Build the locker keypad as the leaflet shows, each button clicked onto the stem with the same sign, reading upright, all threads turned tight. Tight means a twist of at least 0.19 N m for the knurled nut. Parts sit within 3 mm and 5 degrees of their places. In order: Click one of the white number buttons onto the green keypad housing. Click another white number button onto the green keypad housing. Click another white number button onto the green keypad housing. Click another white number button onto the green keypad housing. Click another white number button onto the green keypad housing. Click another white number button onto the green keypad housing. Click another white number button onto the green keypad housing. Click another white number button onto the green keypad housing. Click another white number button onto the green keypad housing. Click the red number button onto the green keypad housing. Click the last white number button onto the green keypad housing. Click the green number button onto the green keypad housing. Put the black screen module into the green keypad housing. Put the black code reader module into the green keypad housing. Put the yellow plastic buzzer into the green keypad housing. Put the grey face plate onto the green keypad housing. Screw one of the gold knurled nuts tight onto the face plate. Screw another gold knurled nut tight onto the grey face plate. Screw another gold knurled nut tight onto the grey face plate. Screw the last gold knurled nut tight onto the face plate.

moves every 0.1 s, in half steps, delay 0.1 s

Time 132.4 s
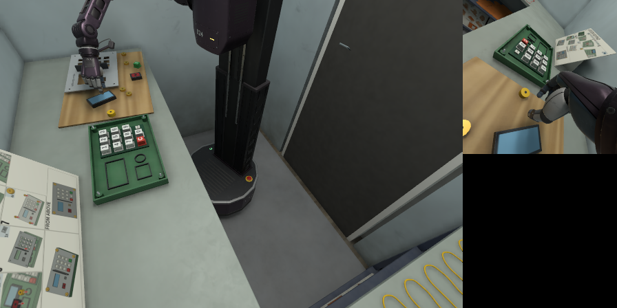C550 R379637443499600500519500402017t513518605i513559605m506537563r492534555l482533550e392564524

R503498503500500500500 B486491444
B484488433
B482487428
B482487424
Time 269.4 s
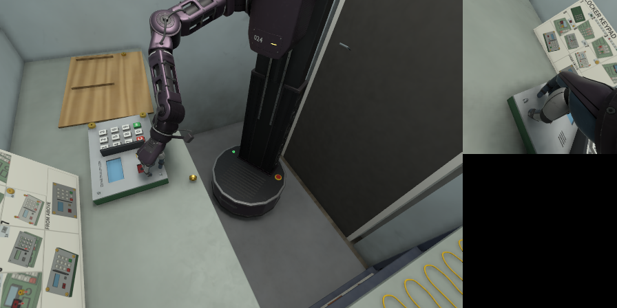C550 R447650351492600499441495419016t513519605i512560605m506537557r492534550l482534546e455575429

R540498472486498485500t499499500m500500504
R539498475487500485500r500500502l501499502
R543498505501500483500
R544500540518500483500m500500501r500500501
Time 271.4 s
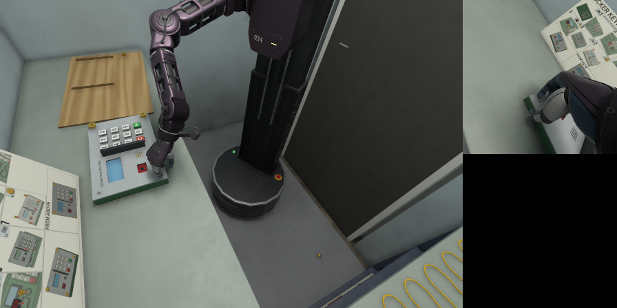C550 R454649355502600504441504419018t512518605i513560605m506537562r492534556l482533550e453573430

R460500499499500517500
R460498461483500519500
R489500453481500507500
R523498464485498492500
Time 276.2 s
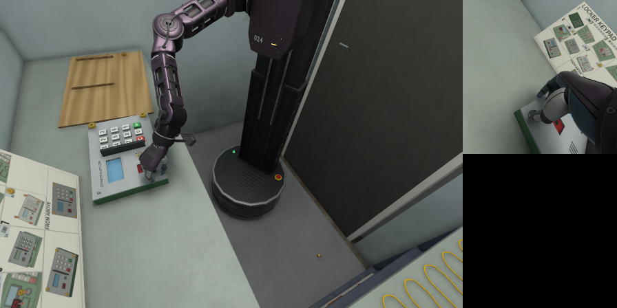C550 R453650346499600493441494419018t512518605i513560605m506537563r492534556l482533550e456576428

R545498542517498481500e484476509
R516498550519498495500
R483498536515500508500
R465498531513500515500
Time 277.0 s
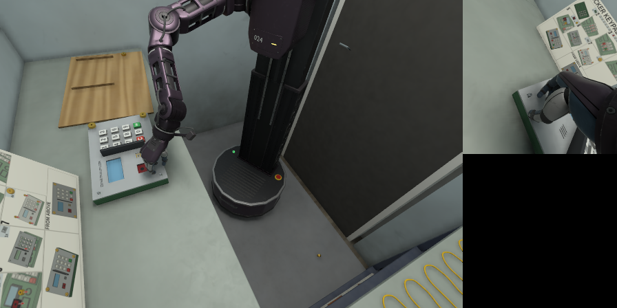C550 R448650353493600503441498419017t512518605i513560605m506537563r492534556l482533550e454573430

R523498464485500492500e515510486
R540498472486498485500
R541496474487498485500
R543498507501500483500
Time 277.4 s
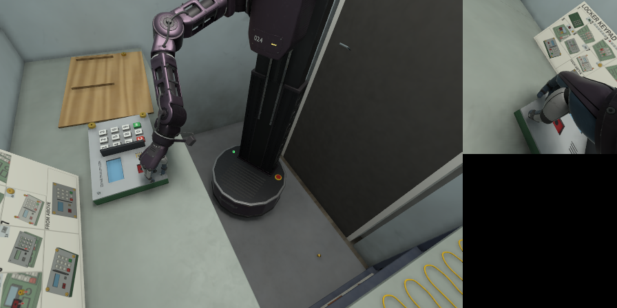C550 R453650347500600493441494419017t512518605i513560605m506537563r492534556l482533550e456575428

R544498540516500481500
R516498550519500493500
R483500536515498508500
R465500531515500517500e494482502
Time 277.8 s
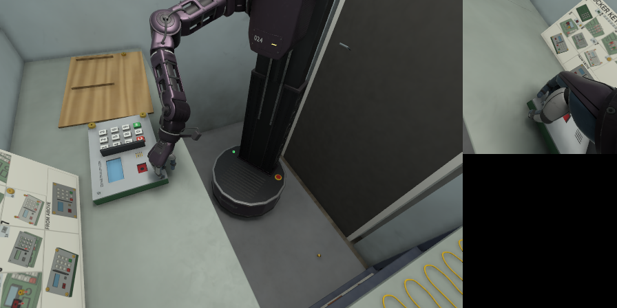C550 R457650353506600501441505419017t512518605i513560605m506537563r492534556l482533550e454573430

R466498526513500517500
R460500499499500519500
R460498461482498517500
R489498451481500505500
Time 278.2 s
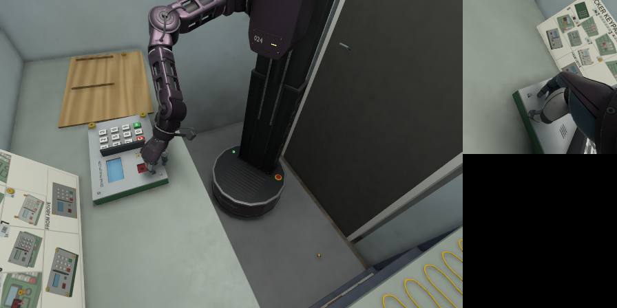C550 R449650355494600504441500419017t512518605i513560605m506537563r492534556l482533550e453571430

R523500464485500492500
R539498470486500487500
R539498475488500487500
R541498505501500483500e499492498
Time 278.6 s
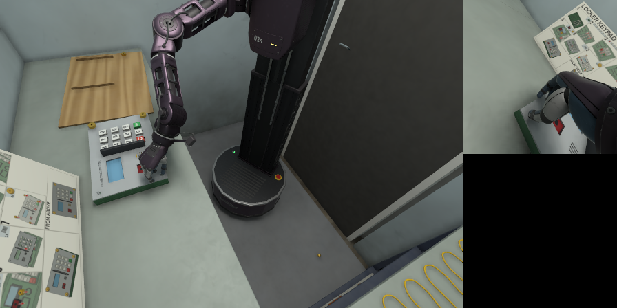C550 R452650346499600493441494419018t512518605i513560605m506537563r492534556l482533550e456575428

R540500541516498483500
R513498548519498495500
R485500535515500508500
R470498527512500513500
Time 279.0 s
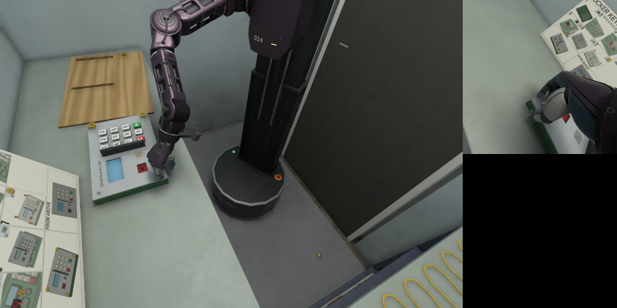C550 R455650353504600502441504419017t512518605i513560605m506537563r492534556l482533550e454572430

R471500523510500514500
R468500496498500515500
R468498465486500516500
R491498459483500507500
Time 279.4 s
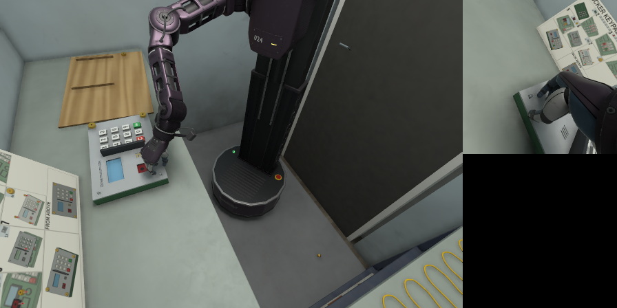C550 R448650353494600502441498419017t512518605i513560605m506537563r492534556l482533550e454573429

R519498470488500493500e512508490
R535500476488498487500e510504491
R533498478488500487500
R538498504500500485500
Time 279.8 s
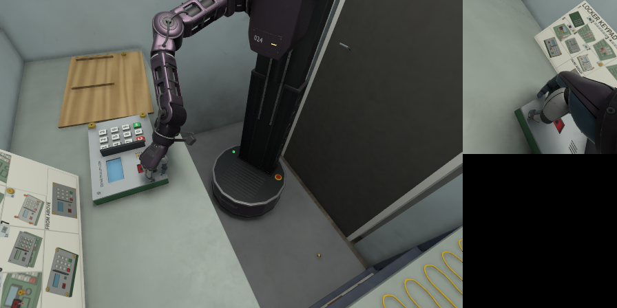C550 R453650347500600494441495419017t512518605i513560605m506537563r492534556l482533550e456574428

R539498535515500486500
R514498542517498495500
R486498531514500506500
R470498527512500513500
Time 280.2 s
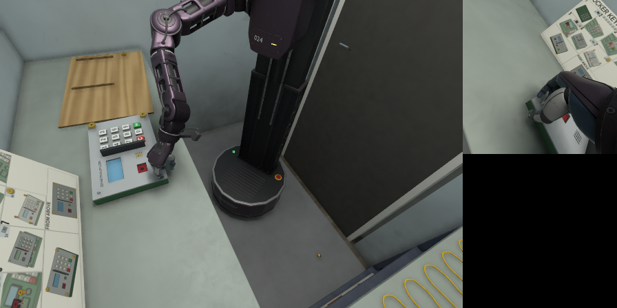C550 R455650353504600502441504419017t512518605i513560605m506537563r492534556l482533550e454572430

R475498523511500511500
R490500501500500506500
R503500472488500501500
R508502469487500499500
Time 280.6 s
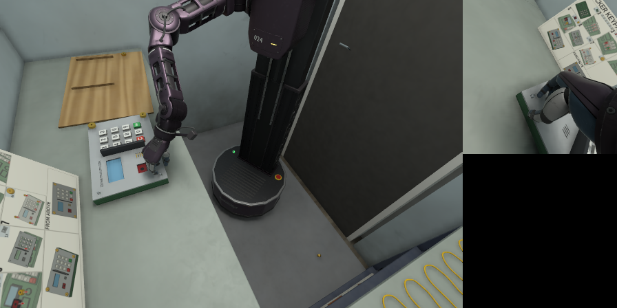C550 R452650354499600503441502419017t512518605i513560605m506537563r492534556l482533550e454572430

hold
hold
hold
hold
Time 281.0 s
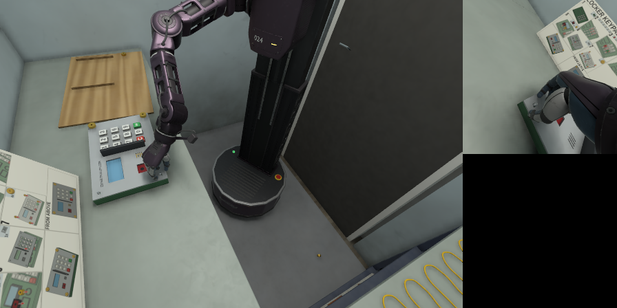C550 R452650351499600500441500419017t512518605i513560605m506537563r492534556l482533550e455573429

hold
R502472499501500498500e495476497
R502442499503498497500
R505406503507496496500
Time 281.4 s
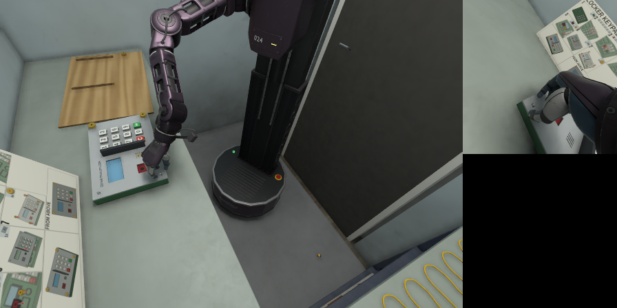C550 R452645351500600501441501419017t512518605i513560605m506537563r492534556l482533550e454569429

R511388511509492493500
R523382525510482493500
R538390541510470493500e469420538
R554416560513456494500e469430546
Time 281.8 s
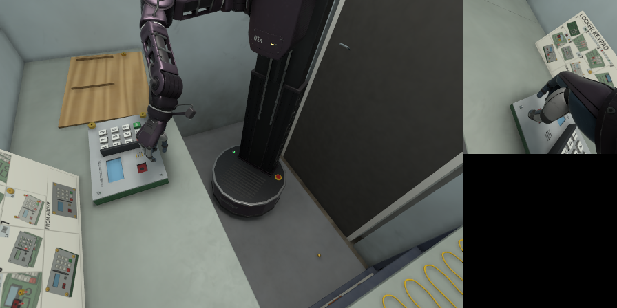C550 R456624356504600507451508413017t512518605i513560605m506537563r492534556l482533550e448555435

R566446573513448494500e470448550
R572474580515444496500
R574490581513442496500
R574498579514442498500
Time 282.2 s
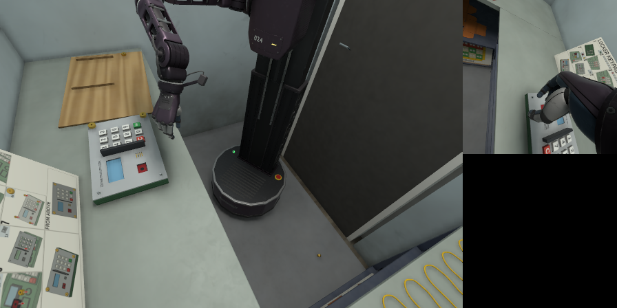C550 R469617370502599516484517403017t512518605i513560605m506537563r492534556l482533550e443548443

R574500579514440498500
R574500581515440500500e493484519
R574500579515442500500
R562500568513452501500
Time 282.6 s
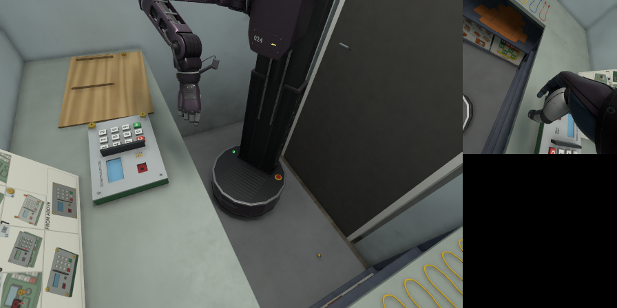C550 R480617384495597523517524404017t512518605i513560605m506537563r492534556l482533550e441546447

R547500549509464502500
R529500531506478500500
R519500517504488501500
R510500507502494499500
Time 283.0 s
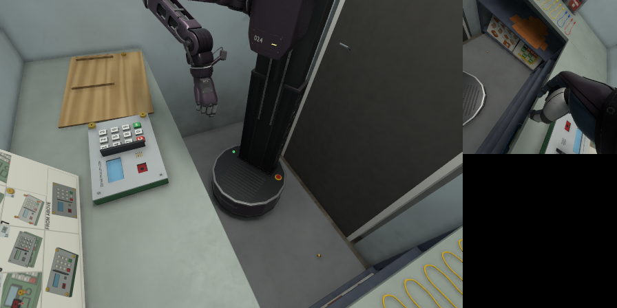C550 R488617393489596527538529412017t512518605i513560605m506537563r492534556l482533550e441545448

hold
hold
hold
B500500502
B501501507
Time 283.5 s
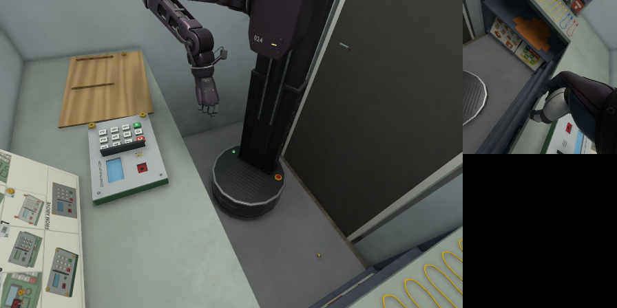C550 R489617393489596527539529413017t512518605i513560605m506537563r492534556l482533550e441545448

B502502514
B503504522
B503505530
B504507538
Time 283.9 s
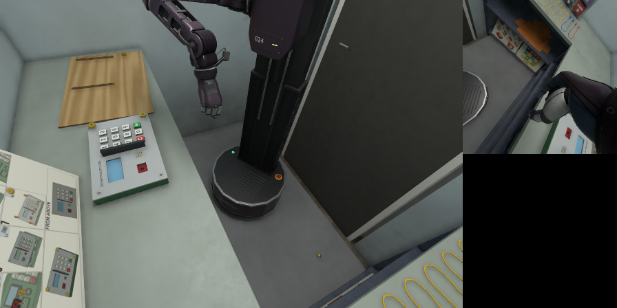C550 R492617390488596526542529414017t512518605i513560605m506537563r492534556l482533550e442545442

B505508546
B505509551
B506510558
B507511564
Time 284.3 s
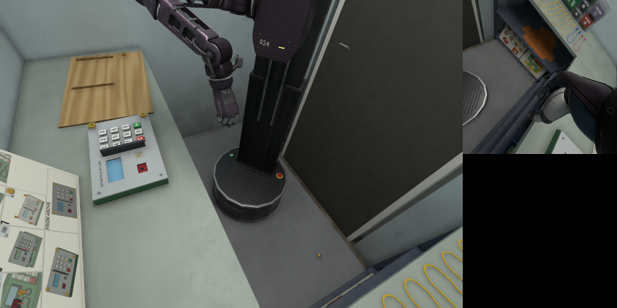C550 R506617379484596524554529421017t512518605i513560605m506537563r492534556l482533550e451545420

B507512569
B507513574
B508514578
B509514581
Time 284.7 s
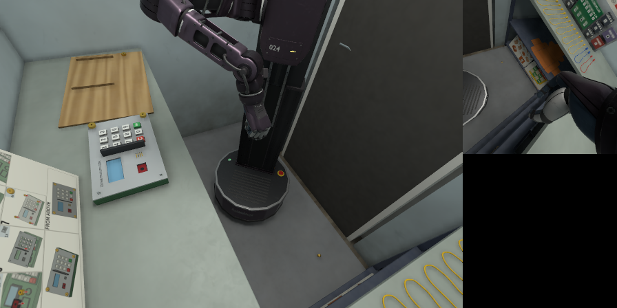C550 R529617366479596521569529434017t512518605i513560605m506537563r492534556l482533550e467545395

B509515585
B508515587
B508515587
B509515588
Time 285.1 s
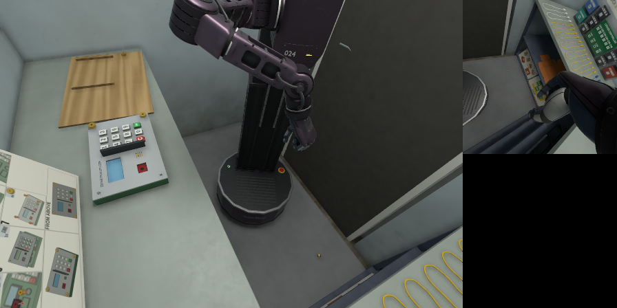C550 R559617357475596515583529452017t512518605i513560605m506537563r492534556l482533550e492545371

B509516590
B509516589
B509515586
B508514583
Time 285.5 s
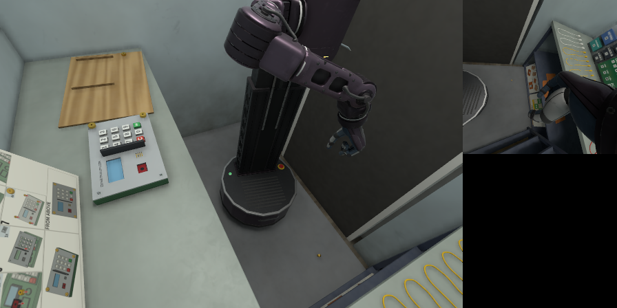C550 R588617356472596509591529472017t512518605i513560605m506537563r492534556l482533550e516545356

B508514582
B508514579
B508513572
B507512568
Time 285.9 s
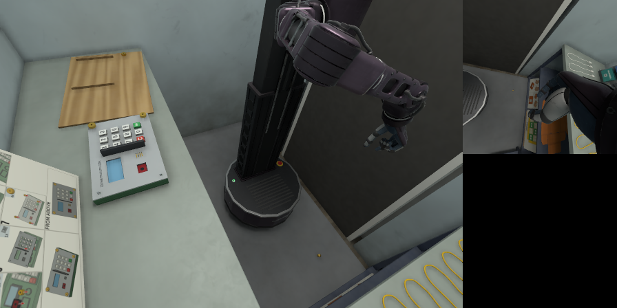C550 R621617363471596502596529496017t512518605i513560605m506537563r492534556l482533550e555545344

B506510562
B506509557
B505509550
B505508544
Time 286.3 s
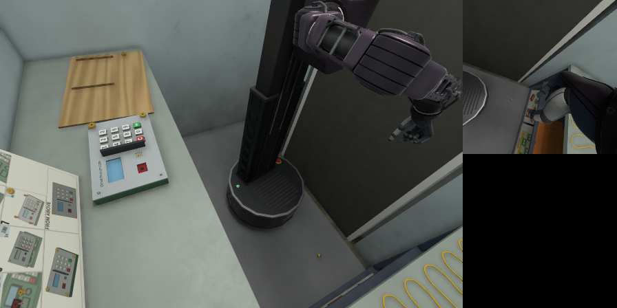C550 R641617372471596497595529513017t512518605i513560605m506537563r492534556l482533550e578545341

B504506537
B503505530
B502504521
B502502513
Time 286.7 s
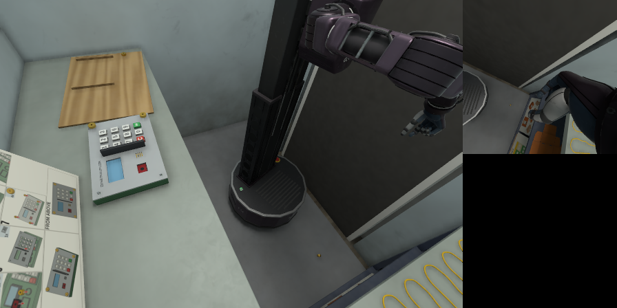C550 R652617379471596494593529523017t512518605i513560605m506537563r492534556l482533550e591545342

hold
hold
hold
hold
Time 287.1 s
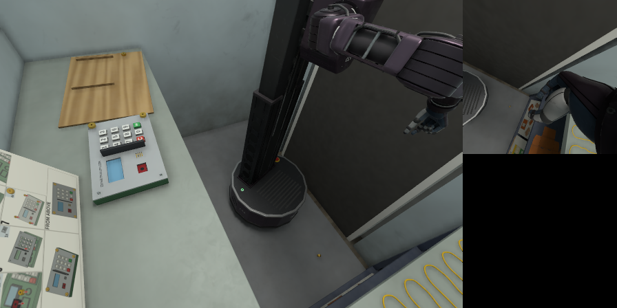C550 R654617380472596493593529524017t512518605i513560605m506537563r492534556l482533550e592545342

hold
hold
hold
hold
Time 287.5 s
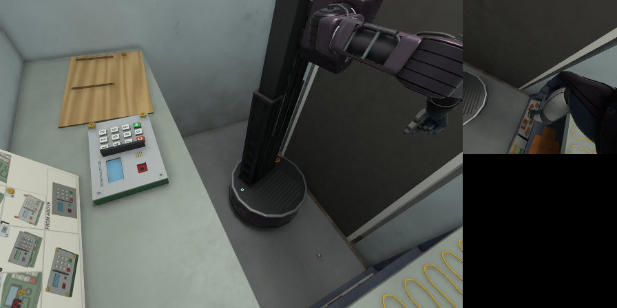C550 R654617380472596493593529524017t512518605i513560605m506537563r492534556l482533550e592545342

R501502502
R501508502e500510500
R501516504e500518500
R499524504e498526501
R499530502e498530501
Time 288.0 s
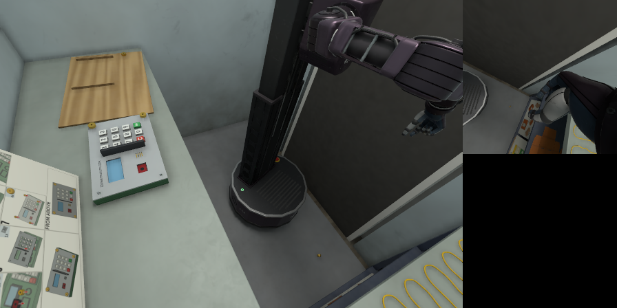C550 R654620380472596493593529524017t512518605i513560605m506537563r492534556l482533550e592548342

R501538502e498538501
R501544502e500544500
R501550504e500550500
R501556502e499554498
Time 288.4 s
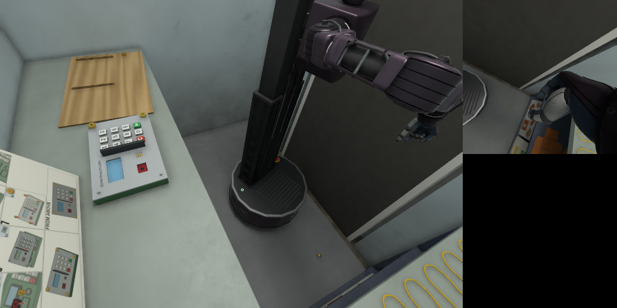C550 R654629380472596493593529524017t512518605i513560605m506537563r492534556l482533550e592556342

R501560502e501558498
R501550502e499548498
R501542502e500542500
R499540504e498542501
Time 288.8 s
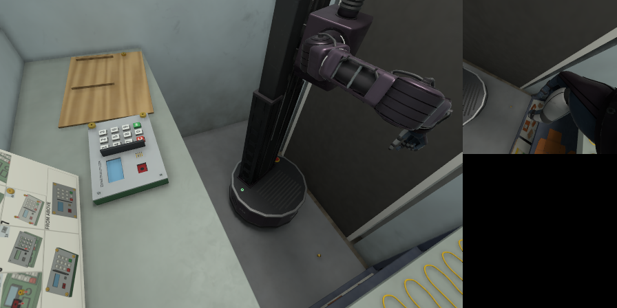C550 R654638380472596493593529524017t512518605i513560605m506537563r492534556l482533550e593564342

R499544504e498546501
R501548502e500550500
R501546502e500546500
R501548502e500546500
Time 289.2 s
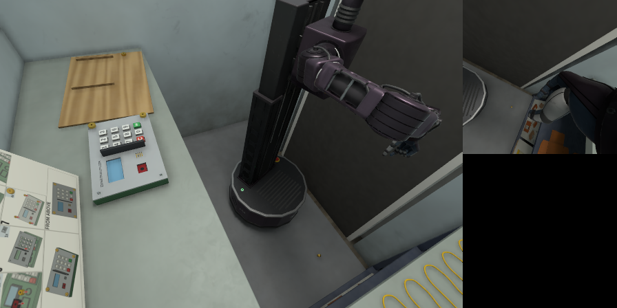C550 R654648380472596493593529524017t512518605i513560605m506537563r492534556l482533550e593575342

R501544502e498546501
R501546502e498548501
R501548502e498550499
R499548502e500548500
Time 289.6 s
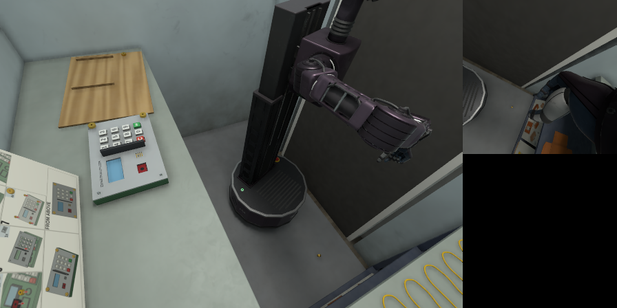C550 R654657380472596493593529524017t512518605i513560605m506537563r492534556l482533550e593584342

R501544502e500546500
R501546502e500546500
R501548502e500548500
R499546502e500546500
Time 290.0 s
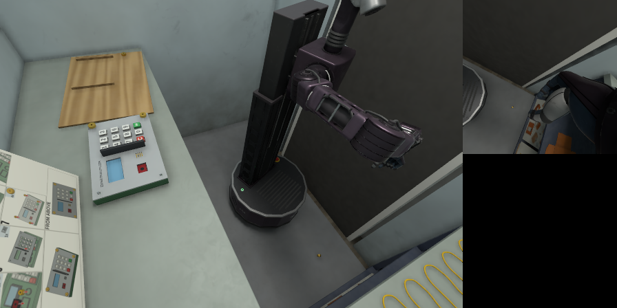C550 R654667380472596493593529524017t512518605i513560605m506537563r492534556l482533550e593593342

R499544502e500544500
R501540502e500542500
R501540504e500542500
R501540504e500544500
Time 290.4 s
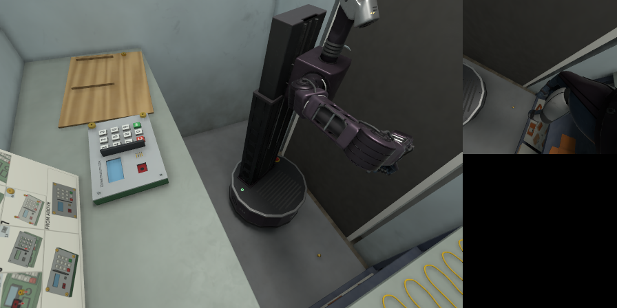C550 R654675380472596493593529524017t512518605i513560605m506537563r492534556l482533550e593602342

R501542502e498544501
R501546502e498546501
R501548502e498548501
R501552502e500552500
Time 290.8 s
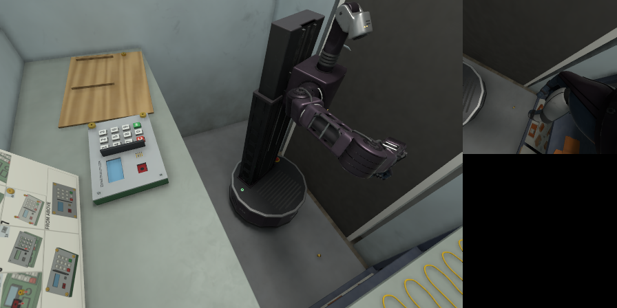C550 R654684380472596493593529524017t512518605i513560605m506537563r492534556l482533550e593611342

R501550502e500550500
R501548502e498550499
R499548502e498550499
R499546502e498548499
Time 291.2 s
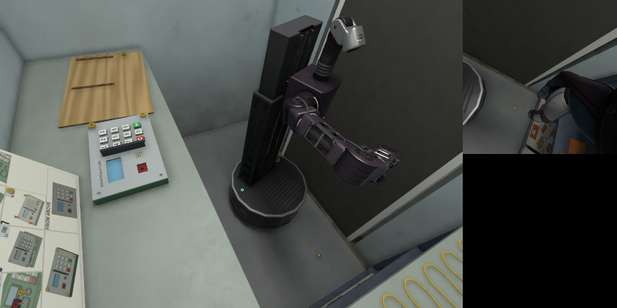C550 R654693380472596493593529524017t512518605i513560605m506537563r492534556l482533550e593621342

R501546502e500546500
R501548502e500546500
R501546502e500546500
R501546502e500546500
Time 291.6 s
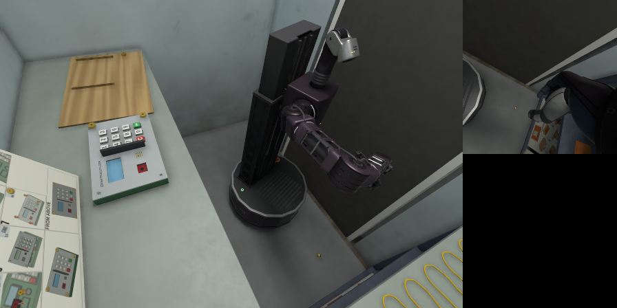C550 R654703380472596493593529524017t512518605i513560605m506537563r492534556l482533550e593630342

R501542502e498546501
R501544502e498548501
R501542502e498546499
R501540502e498540501
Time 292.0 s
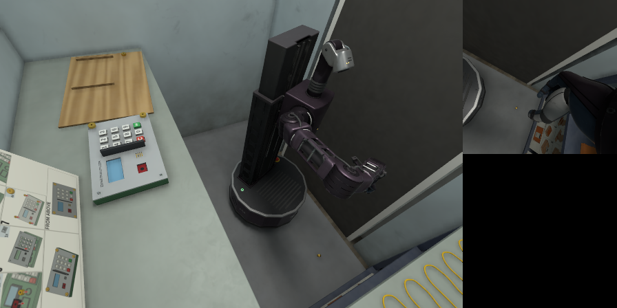C550 R654711380472596493593529524017t512518605i513560605m506537563r492534556l482533550e593639342

R500532500e498534501
R499526502e498528501
R499516502e498518501
R501510502e500510500
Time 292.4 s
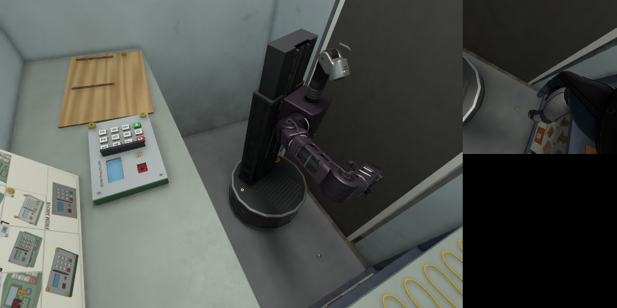C550 R653716380472596493593529524017t512518605i513560605m506537563r492534556l482533550e592644342

R501504502
hold
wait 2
R501502502
R501508502e500508500
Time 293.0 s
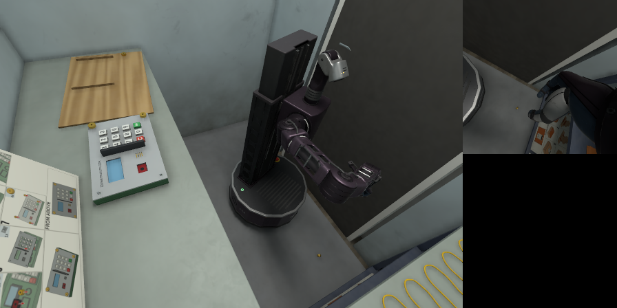C550 R654717380472596493593529524017t512518605i513560605m506537563r492534556l482533550e592645342

R500514500e498516501
R500524500e498526499
R501530502e498532499
R501538502e500540500
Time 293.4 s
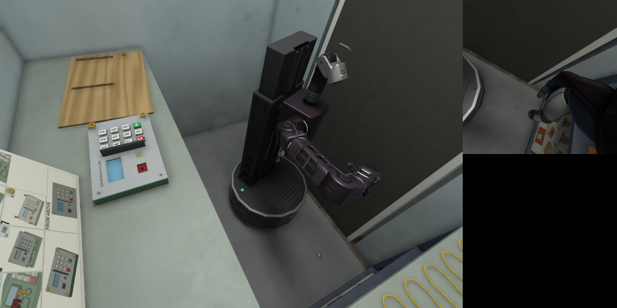C550 R654720380472596493593529524017t512518605i513560605m506537563r492534556l482533550e592647342

R499548502e500548500
R501552502e500552500
R501560502e502556499
R501560502e502558499
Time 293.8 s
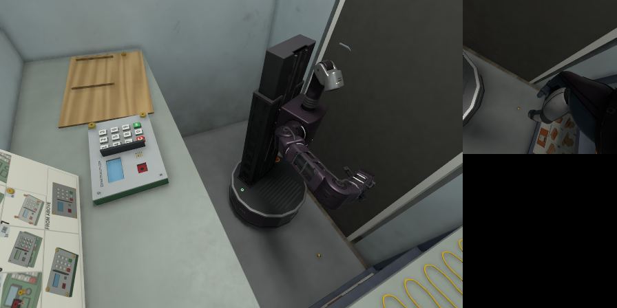C550 R654730380472596493593529524017t512518605i513560605m506537563r492534556l482533550e593659342

R500554500e500552500
R500548500e500550500
R501544502e500546500
R501546502e500546500
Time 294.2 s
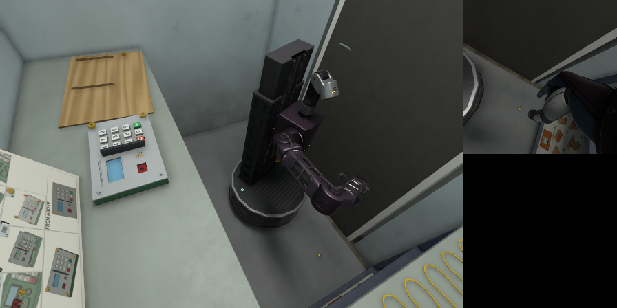C550 R654741380472596493593529524017t512518605i513560605m506537563r492534556l482533550e593669342

R501546502e500546500
R500546500e498546501
R500546500e498548501
R501548502e498550501
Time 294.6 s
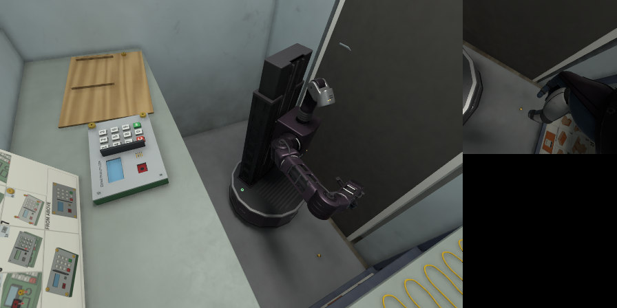C550 R654750380472596493593529524017t512518605i513560605m506537563r492534556l482533550e593678342

R499552502e500552500
R499550502e500552500
R501548502e500550500
R501548502e500550500
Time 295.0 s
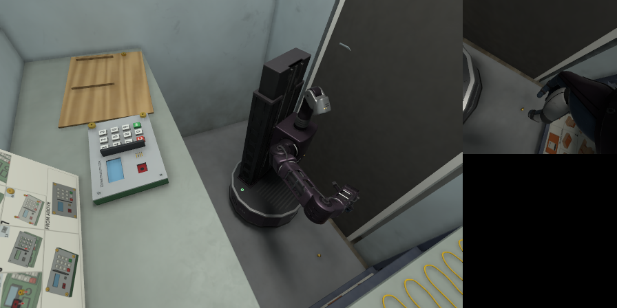C550 R653760380472596493593529524017t512518605i513560605m506537563r492534556l482533550e593688342

R500548500e500548500
R500548500e500548500
R500548500e500548500
R501546502e500548500
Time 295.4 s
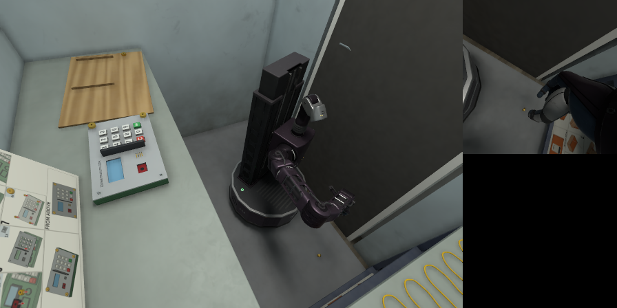C550 R654769380472596493593529524017t512518605i513560605m506537563r492534556l482533550e593697342

R501546502e500546500
R501546502e500546500
R500546500e500546500
R500546500e500546500
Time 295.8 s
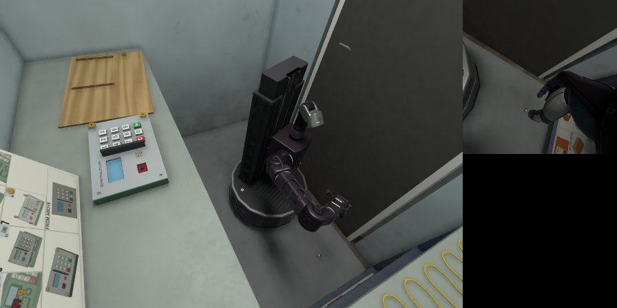C550 R654778380472596493593529524017t512518605i513560605m506537563r492534556l482533550e593706342

R500544500e498546501
R501546502e500548500
R501544502e498548501
R501548502e500548500
